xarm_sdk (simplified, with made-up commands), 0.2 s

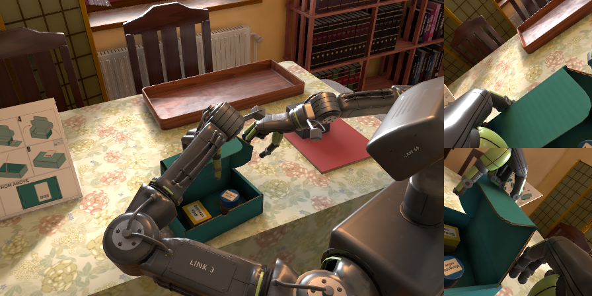R 501 -83 893, 31 29 -91, 66 62 42, 28, tips 15 26 124, 23 68 125, 6 69 126, -10 40 66, -21 39 60. L 511 78 934, 9 -1 -100, -99 12 -9, 94, tips 14 8 124, 24 -102 126, 6 -101 125, -10 -40 65, -22 -40 59. Base. Camera -143 529 1544, 64 -50 -58, -63 -77 -5
right.set_servo_cartesian([501.3, -83.1, 893.2, 155.2, -0.1, 133.1])
right.set_gripper_position(245)
right.move_thumb(14.8, 25.5, 124.4)
right.move_index(23.4, 67.8, 125.4)
right.move_middle(6.2, 68.6, 125.6)
right.move_ring(-10.3, 40.4, 65.9)
right.move_little(-21.5, 39.0, 59.5)
left.set_servo_cartesian([511.5, 78.1, 934.5, -174.6, 0.2, -96.9])
left.set_gripper_position(836)
left.move_thumb(14.5, 7.8, 124.1)
left.move_index(24.1, -101.9, 125.6)
left.move_middle(6.4, -101.5, 125.3)
left.move_ring(-9.7, -39.9, 65.3)
left.move_little(-21.7, -39.6, 59.5)
base.move(0.0, 0.0, 0.0)

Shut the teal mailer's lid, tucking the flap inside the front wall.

right.set_servo_cartesian([490.2, -67.3, 888.2, 155.2, -0.1, 133.1])
right.set_gripper_position(249)
right.move_thumb(14.9, 25.5, 124.4)
right.move_index(23.3, 67.3, 125.7)
right.move_middle(6.1, 69.6, 125.8)
right.move_ring(-10.4, 39.7, 66.4)
right.move_little(-20.6, 38.6, 59.8)
left.set_servo_cartesian([503.7, 79.2, 927.5, -175.3, 0.1, -96.9])
left.set_gripper_position(835)
left.move_thumb(14.6, 7.5, 124.3)
left.move_index(24.1, -101.7, 125.8)
left.move_middle(6.3, -101.6, 125.2)
left.move_ring(-9.7, -40.1, 66.3)
left.move_little(-21.5, -39.6, 59.2)
base.move(0.1, 0.1, 0.0)
